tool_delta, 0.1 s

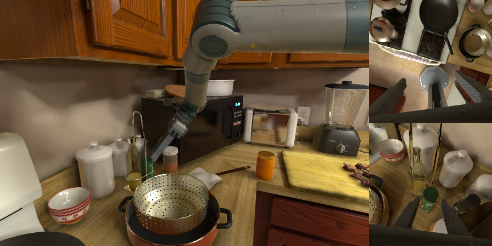R -116 304 702, -61 79 -6, -9 0 100, 55. L 52 -127 89, 0 100 0, -5 0 100, 128. Camera 421, 0 25 97, 100 0 0

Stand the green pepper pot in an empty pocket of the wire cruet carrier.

R498499454500500500500 L500500500500500500500
